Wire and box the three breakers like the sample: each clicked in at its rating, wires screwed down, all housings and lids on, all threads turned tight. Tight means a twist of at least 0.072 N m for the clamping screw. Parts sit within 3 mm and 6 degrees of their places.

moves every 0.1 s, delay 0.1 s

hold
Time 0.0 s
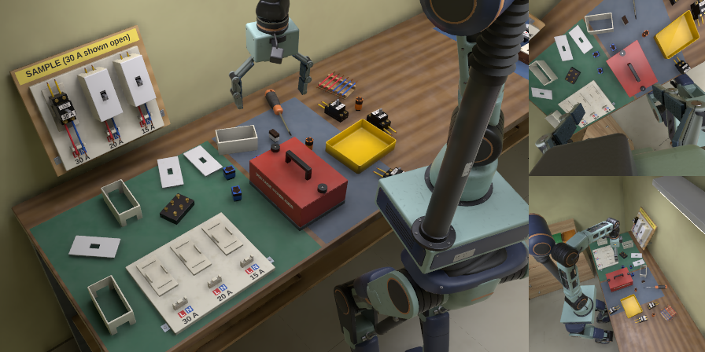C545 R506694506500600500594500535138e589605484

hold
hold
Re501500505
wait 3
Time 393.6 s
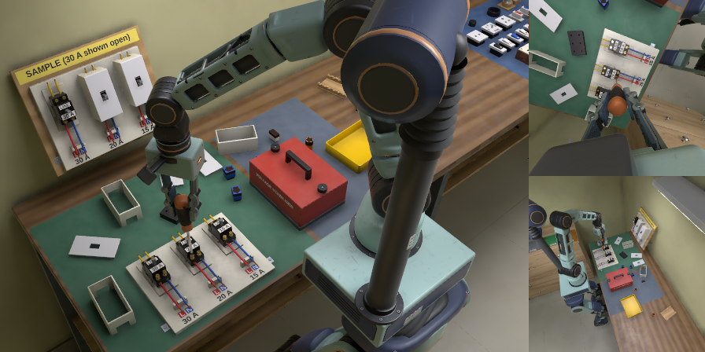C545 R460722450500600500587500450032e535607441

R498503502500556500500e497502491
R499503501501535500500
R500503500501513501500
hold
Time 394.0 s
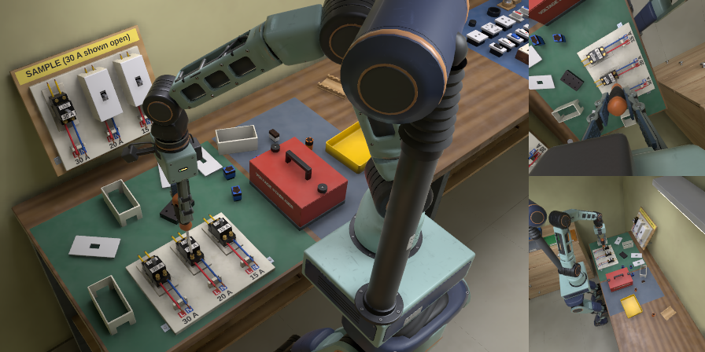C545 R460722451501600500540500408032e534607438

hold
hold
hold
hold
Re500500506
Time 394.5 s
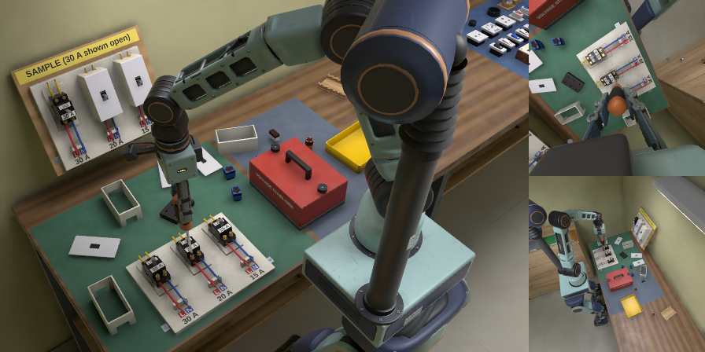C545 R460722451500600500539500408032e534607438

hold
R500501500500499500500
R500497500500495500500
R500495499500485501500
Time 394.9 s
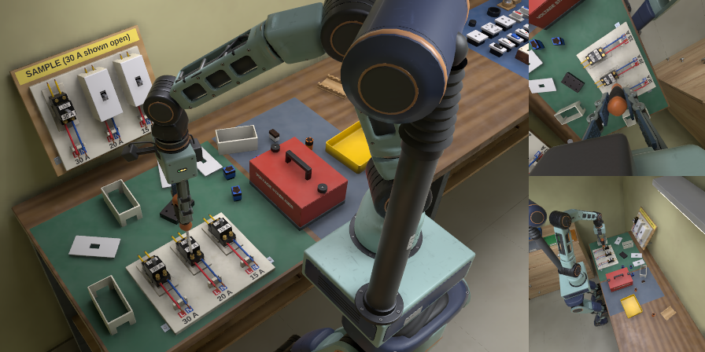C545 R460722451500600500541500409032e534607440

R501495499500470501500
R502497498500456500500
R502499498500448499500
R502500498500443499500
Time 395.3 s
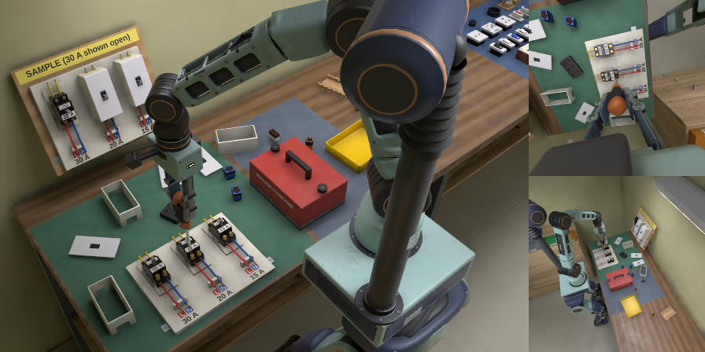C545 R460720451499600500574501432032e536607441

R502500499499442500500
R502500500499441500500
R502500500500441500500
R502500500500441500500
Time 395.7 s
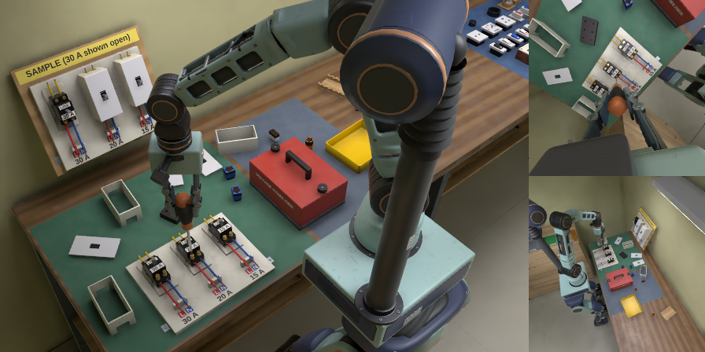C545 R461721450500600500597500523032e537606443

R503500501500441500500
R503500502500441499500
R502500502500441499500
R501500502500441500500
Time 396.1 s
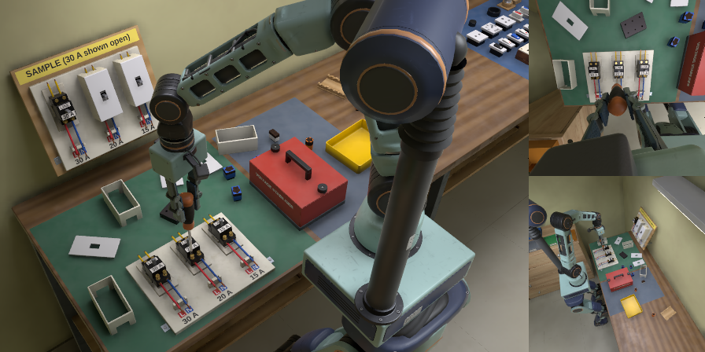C545 R462721451500600500544500590032e538606445

R501500503499441500500
R501500503500441500500
R499500503500442500500
R499500502500441500500
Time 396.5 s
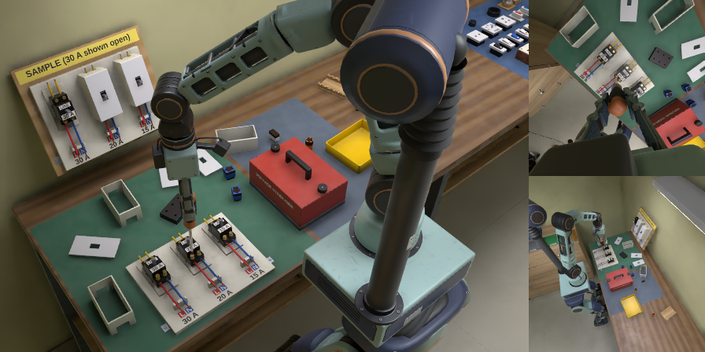C545 R463721452500600500469500595032e538606447

R499500502500441500500
R498500502500440500500
R498500501500441500500
R497500501500441500500
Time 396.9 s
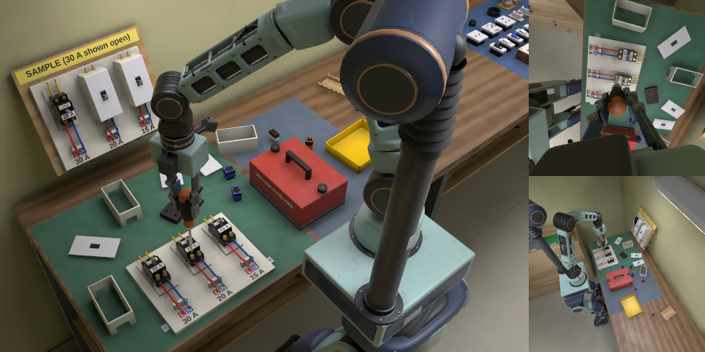C545 R462721452500600500403500525032e538607450

R497500500500442500500
R498500500500453500500
R499500500500475500500
hold
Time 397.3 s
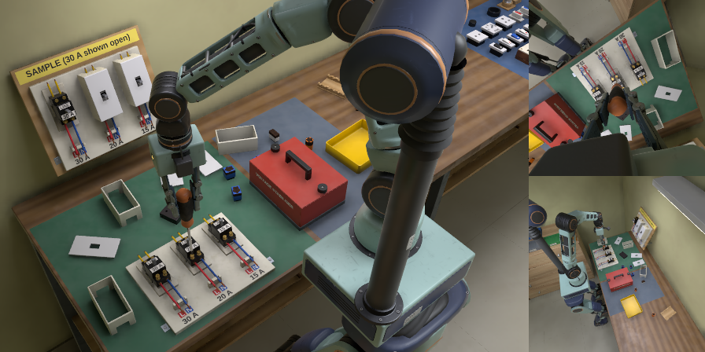C545 R461721453500600500410500456032e537607452

hold
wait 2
R500501500
R500503499
R500505499500502500500
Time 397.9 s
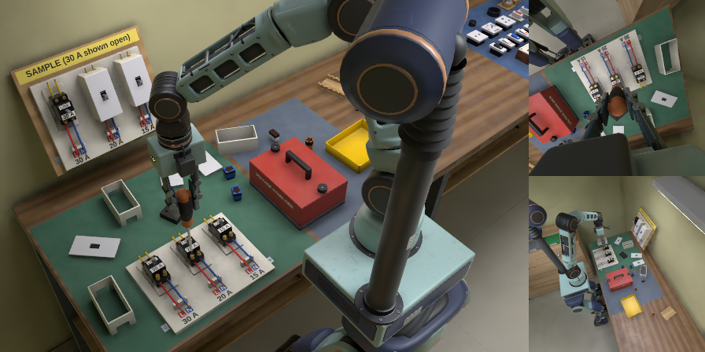C545 R461721453500600500413500451032e537607453

R500505500500508500500
R501503500500524500500
R502503500500540500500
R502503500500552500500
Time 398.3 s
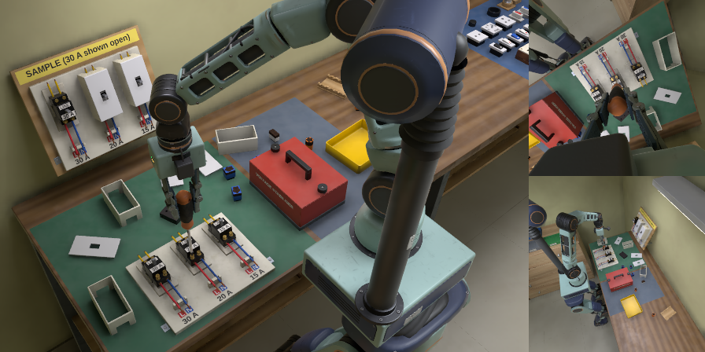C545 R461722452500600500406500466032e536607452

R503503499500557500500
R503503499500559500500
R503503498500560500500
R502503498500560500500
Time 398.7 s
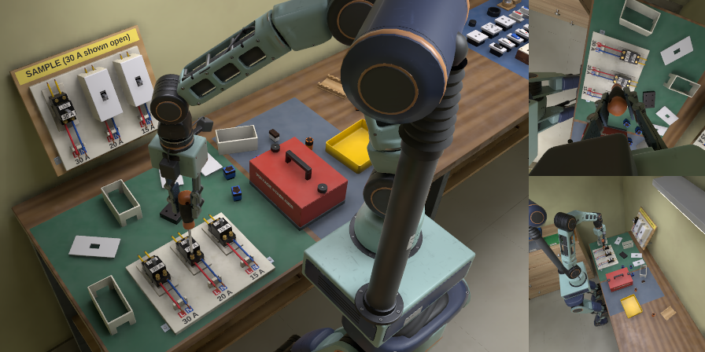C545 R462722452500600500416500554032e537607449

R501503497500560500500
R501503497499560500500
R500503497499559500500
R500503497499560500500
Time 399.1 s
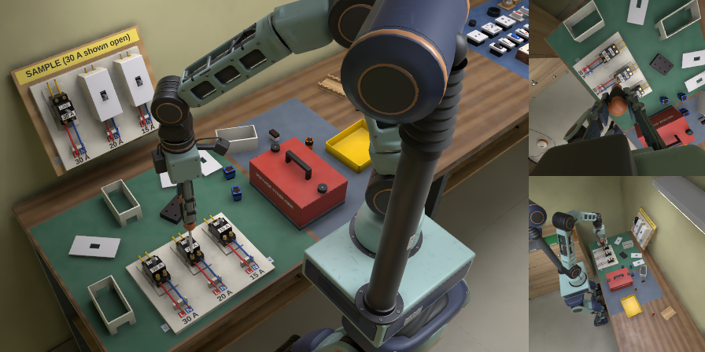C545 R462722451500600500488500599032e537606446

R499503497500560500500
R498503497500559500500
R498503498499559501500
R498503499499560501500
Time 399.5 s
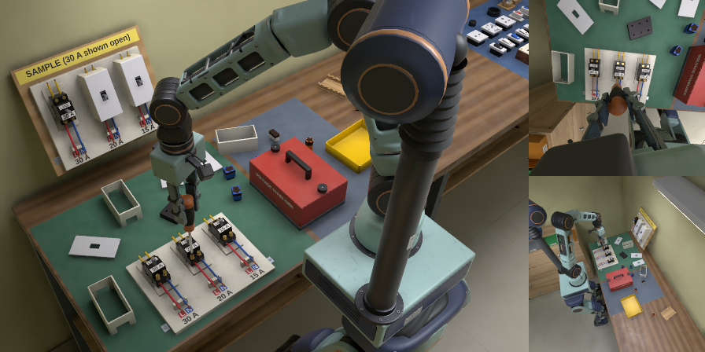C545 R462722450501600501569499572032e536607444

R498503499500559501500
R497503499500560500500
R497503500500560501500
R497503501500560501500
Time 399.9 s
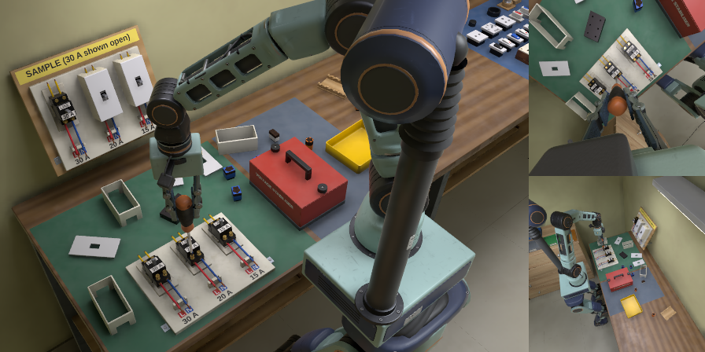C545 R461722450501600501600499493032e535607442

R498503502500560501500
R498503502500560501500
R499503502500556501500
R499503501500535501500
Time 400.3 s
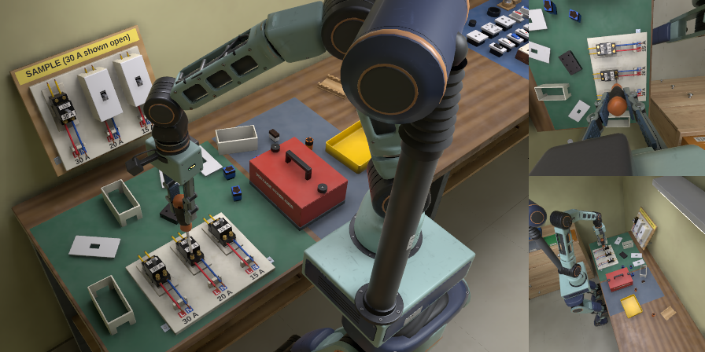C545 R460722451500600500567500425032e534607441

R500503500500513501500
R500503500
hold
hold
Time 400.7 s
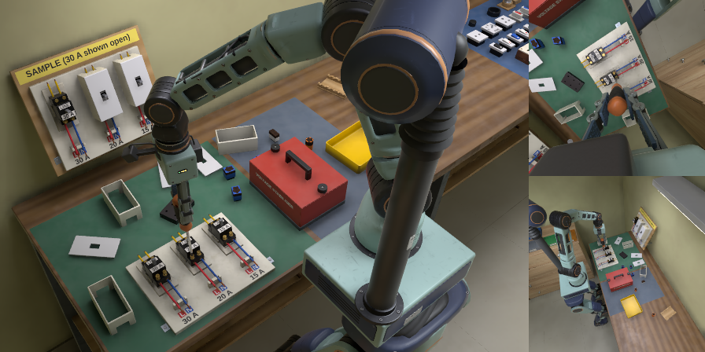C545 R460722451500600500540500409032e534607440

R500499500500496500500
R500495500500490500500
R501494499499476500500
R501496498499462500500
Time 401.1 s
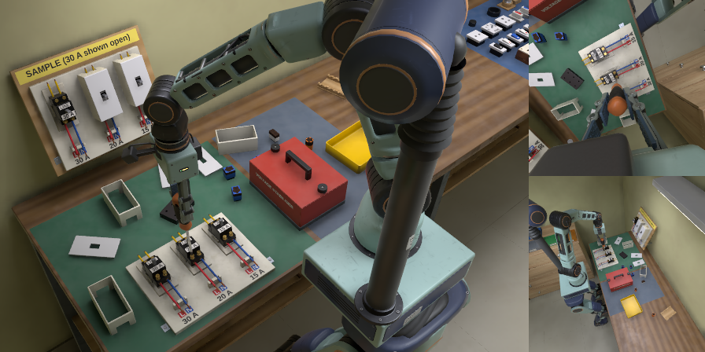C545 R460721451500600500556500417032e535607441

R501499498500451500500
R502500498500444500500
R502500499500442500500
R502499500499441500500
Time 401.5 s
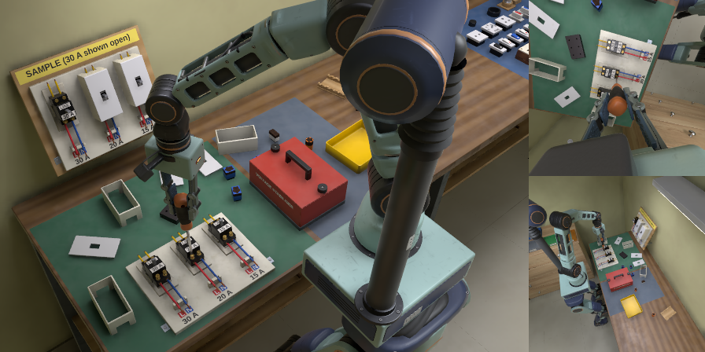C545 R461721450500600500596500472032e536607442

R503499500499441500500
R503500500500441500500
R502500501500441500500
R502500501500441499500
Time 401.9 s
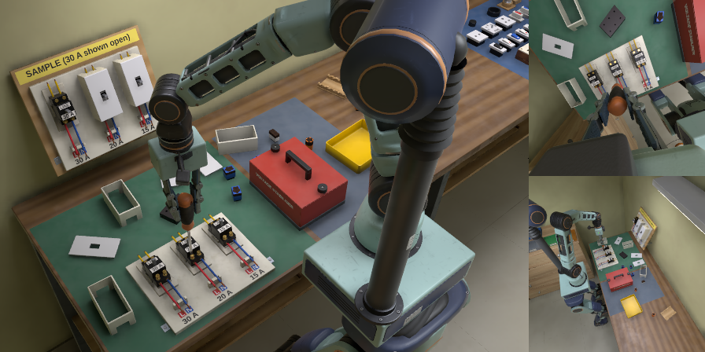C545 R462721450500600500583500556032e537606444

R502500502500441499500
R502500502500441500500
R501500502499441500500
R500500503500441500500
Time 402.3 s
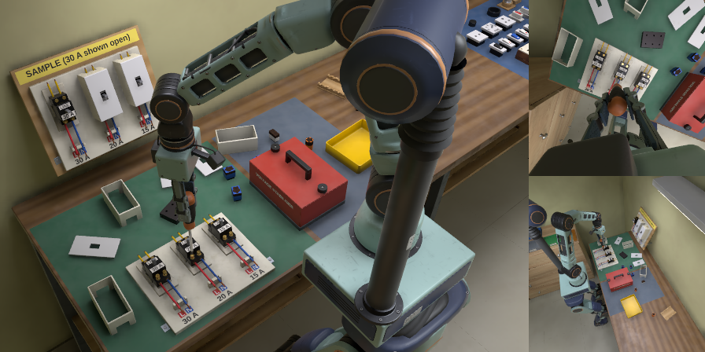C545 R463721451500600500498500600032e538606447

R500500503500441500500
R500500502500441500500
R499500502500441500500
R498500502500442500500
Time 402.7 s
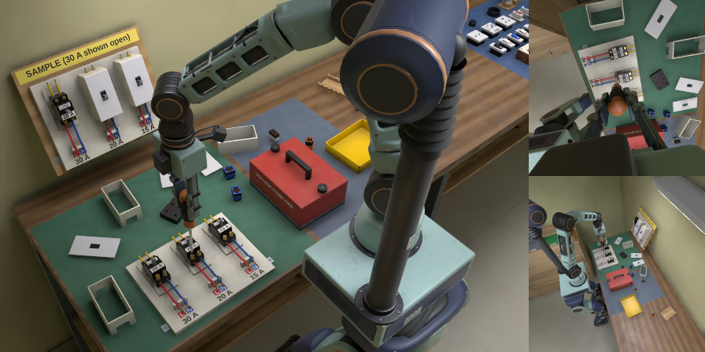C545 R462721452500600500429500570032e538606448

R498500502500441500500
R497500502500441500500e498501503
R497500500500441500500
R497500499500444500500
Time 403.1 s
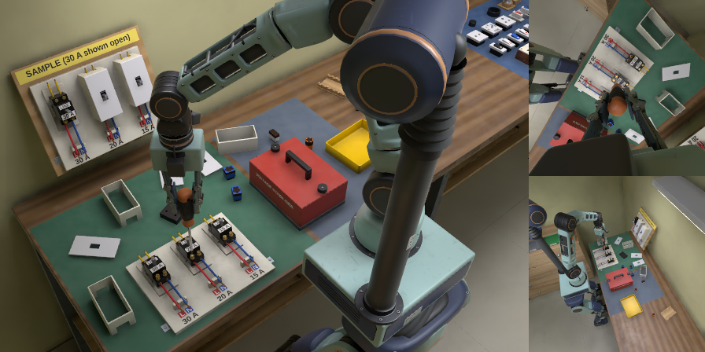C545 R461721452500600500402500479032e537607451

R499500500500465500500
hold
hold
R500499500500500500500
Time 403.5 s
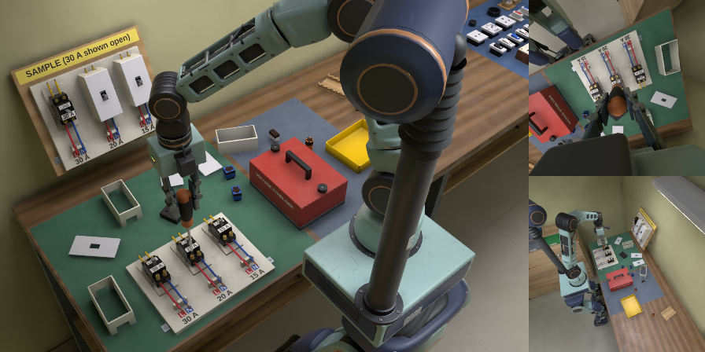C545 R461721452500600500413500450032e537607452

hold
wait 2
R499502500
R499504500
R500505500500502500500
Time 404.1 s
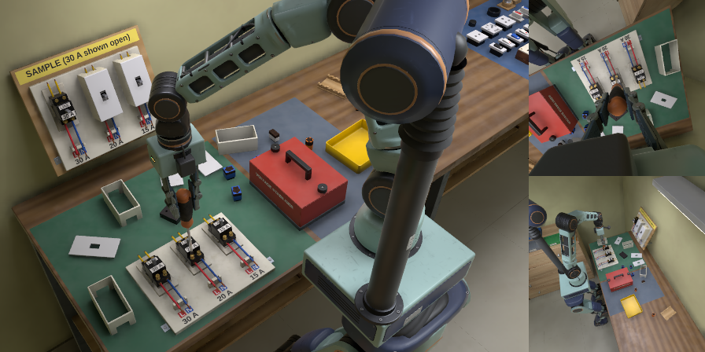C545 R461722453500600500413500450032e537607452

R501505500500508500500
R501503500500524500500
R502503500500540500500
R503503500500551500500
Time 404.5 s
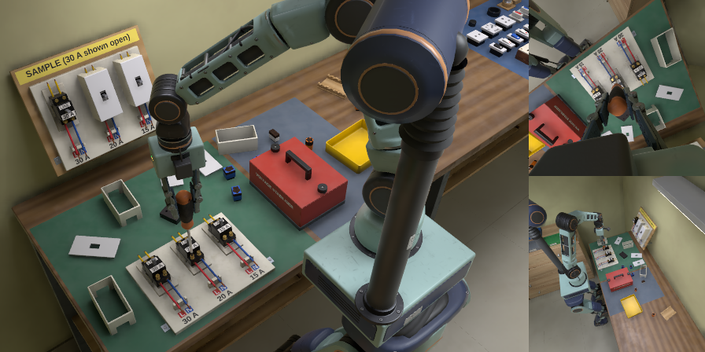C545 R461722453500600500402500482032e536607451

R503503499500556500500
R503503498500559500500
R502503498500560500500
R502503498500560500500
